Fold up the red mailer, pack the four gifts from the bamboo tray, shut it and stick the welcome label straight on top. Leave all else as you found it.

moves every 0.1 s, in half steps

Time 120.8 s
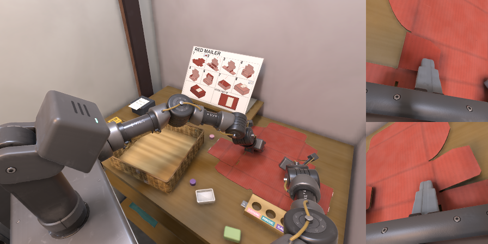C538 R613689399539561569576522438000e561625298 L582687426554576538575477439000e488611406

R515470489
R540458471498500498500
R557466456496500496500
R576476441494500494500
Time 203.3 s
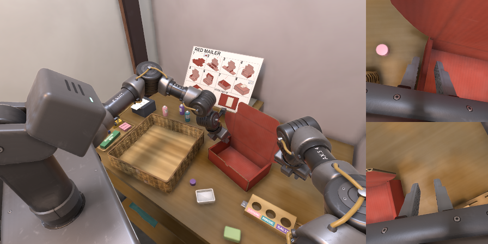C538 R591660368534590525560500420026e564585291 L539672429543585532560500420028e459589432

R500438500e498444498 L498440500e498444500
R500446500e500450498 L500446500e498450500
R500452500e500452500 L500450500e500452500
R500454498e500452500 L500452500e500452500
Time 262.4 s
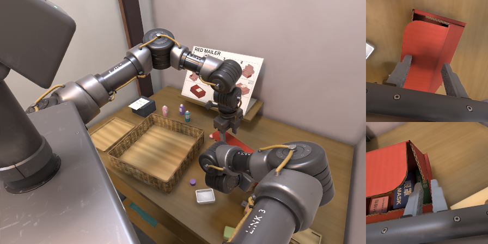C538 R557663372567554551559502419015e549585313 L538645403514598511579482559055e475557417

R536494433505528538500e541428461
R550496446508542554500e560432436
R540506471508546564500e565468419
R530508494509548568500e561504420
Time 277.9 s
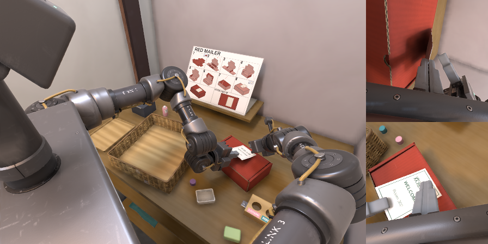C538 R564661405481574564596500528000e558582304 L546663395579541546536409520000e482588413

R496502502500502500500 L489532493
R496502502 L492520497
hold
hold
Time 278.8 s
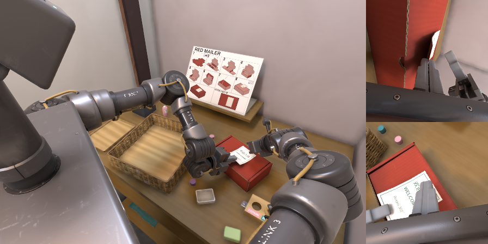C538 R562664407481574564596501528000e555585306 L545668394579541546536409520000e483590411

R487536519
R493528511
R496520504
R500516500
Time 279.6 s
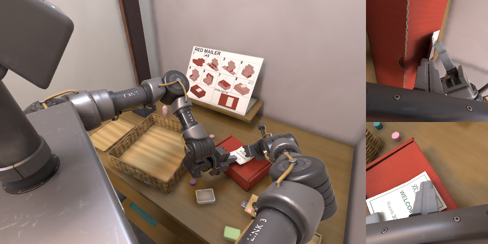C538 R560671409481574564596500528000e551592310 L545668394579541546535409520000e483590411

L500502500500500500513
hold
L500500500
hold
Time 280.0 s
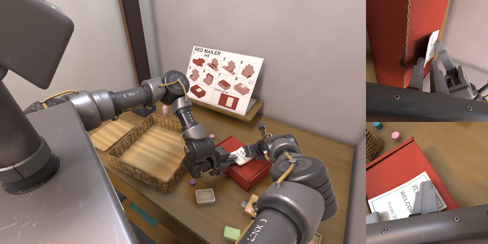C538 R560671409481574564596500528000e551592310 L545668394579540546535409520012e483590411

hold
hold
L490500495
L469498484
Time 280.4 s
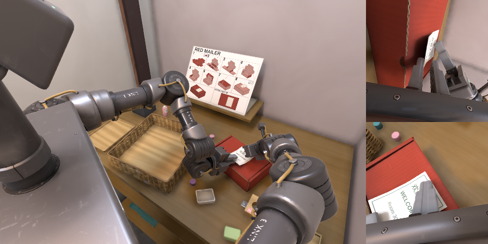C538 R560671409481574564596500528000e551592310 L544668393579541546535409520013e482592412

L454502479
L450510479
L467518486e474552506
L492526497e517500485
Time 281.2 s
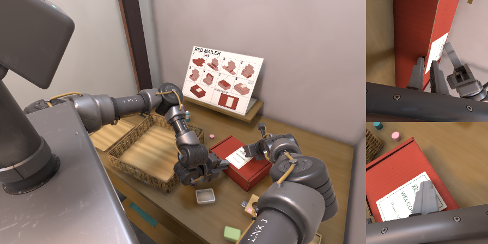C538 R560671409481574565596500528000e552592309 L536672390579540546535409520013e477604415

R473510480 L500500502
R468510474
R464510472
R462510473 L504500502500500500500
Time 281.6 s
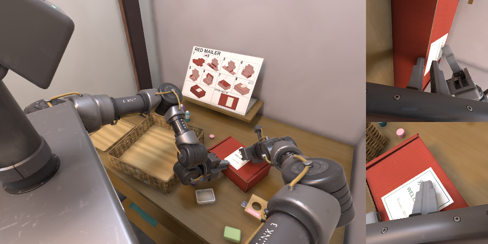C538 R556671405482574565596499528000e556589305 L536672390579541546535409520013e476604415

R460510475
R460510473
R460510473
R462510473
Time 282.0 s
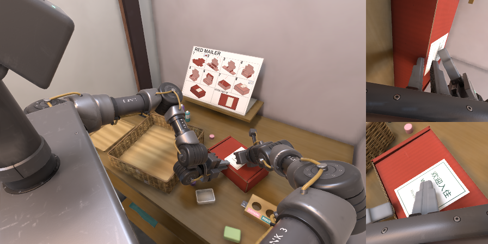C538 R549672401482574565596499527000e559587302 L536672390579541545536409520013e476603415

R462510475
R464510474
R473510480
R483508487
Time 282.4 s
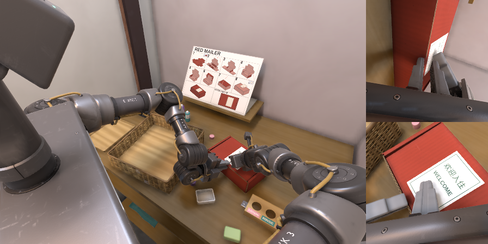C538 R545672397482574565596499528000e561586299 L536672390579541545536409520013e476603415

R489508493
hold
hold
R494490496498498502540 L492482495500500500540
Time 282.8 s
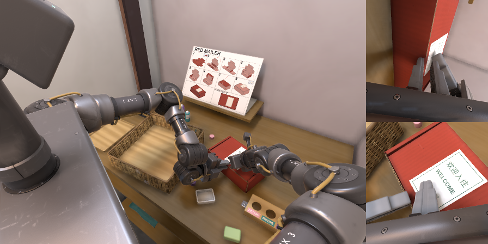C538 R543672396482574565596499528000e561586299 L536672390579541546536409520013e476603415

R498468496498498502540 L479462491500500500540
R512438499500500500540 L460440505500500500540
R524420498500500500540 L449422521500500498534
R536416494500500500532 L444414532
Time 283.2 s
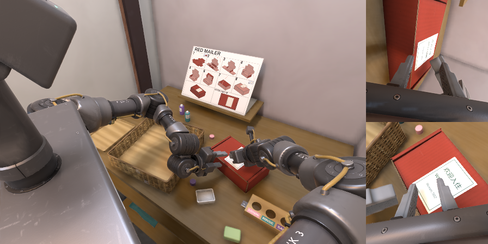C538 R545662396481574564596500528042e563578297 L530662391579542546536409521053e458615425

R544422493e509440479 L446418532
R540440493 L458434527
R528456496 L469452518
R514478499 L485472509
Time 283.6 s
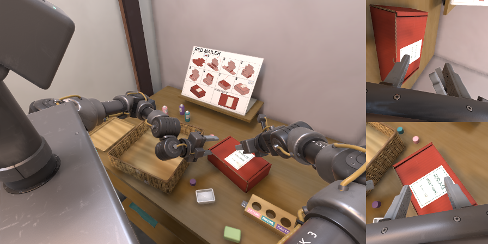C538 R552649395481574564596500528060e565569293 L521649397579541546536409521060e439620433

R506490500 L494488502
hold
L500500498502500500500
hold
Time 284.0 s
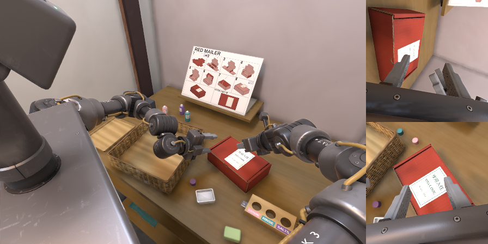C538 R553648395481574564596500528060e565568293 L520647397579541546535409520060e437620433

hold
hold
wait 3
L500498500
hold
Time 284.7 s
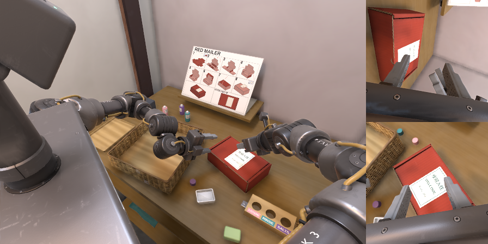C538 R553648395481574564596500528060e565568293 L520647397579541546535409520060e437620433

hold
hold
hold
hold
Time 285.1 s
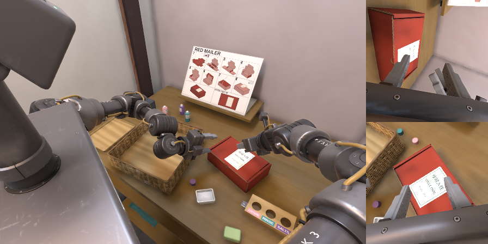C538 R553648395481574564596500528060e565568293 L520647397579541546535409520060e437620433

hold
hold
hold
hold
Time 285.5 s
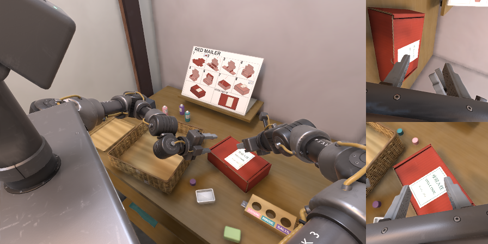C538 R553648395481574564596500528060e565568293 L520647397579541546535409520060e437620433

done
